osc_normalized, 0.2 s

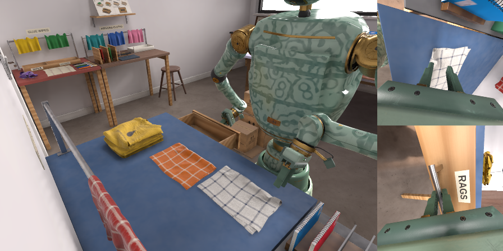R 37 -422 660, 91 1 -42, 42 1 91, 12. L 350 172 835, 48 -9 -87, 88 1 48, 31. Base. Camera 904 426 1376, -52 -69 -50, -78 62 -4

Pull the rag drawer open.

[-0.031, 0.000, 0.000, 0.000, 0.000, 0.000, 1.00, 0.000, 0.000, 0.000, 0.000, 0.000, 0.000, 0.44, 0.000, 0.000, 0.000]
